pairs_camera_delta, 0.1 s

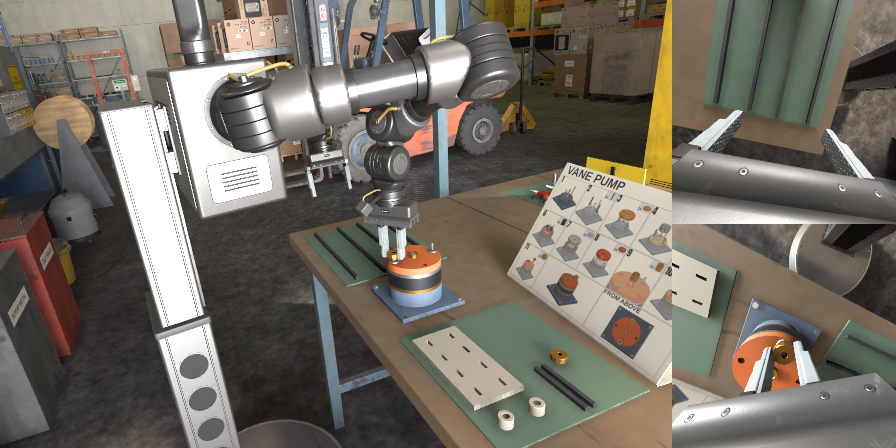R 129 63 1026, 11 93 36, -85 -11 52, 28. L -14 -111 1453, 20 97 14, -92 23 -30, 110. Base. Camera 575, -11 -92 -37

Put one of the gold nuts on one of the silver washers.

R: position x=+1 y=+1 z=+2 rotation rx=+0.1 ry=+0.5 rz=+0.2 grip=-27 | L: position x=+1 y=+0 z=+0 | base forward=+0 left=+0 turn_left=+0.0
